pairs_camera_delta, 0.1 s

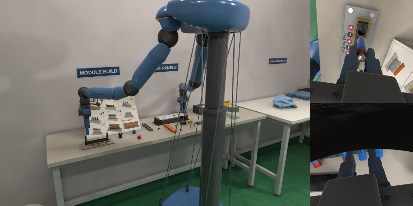R 270 60 2116, 1 97 25, 84 -15 52, 25. L -448 150 1442, 1 97 25, -45 -22 86, 17. Base. Camera 645, -1 -97 -25

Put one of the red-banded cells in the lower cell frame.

R: position x=+0 y=+6 z=+1 rotation rx=+0.1 ry=-0.1 rz=-0.1 | L: position x=+0 y=+1 z=-1 rotation rx=+0.2 ry=+0.1 rz=+0.0 grip=-3
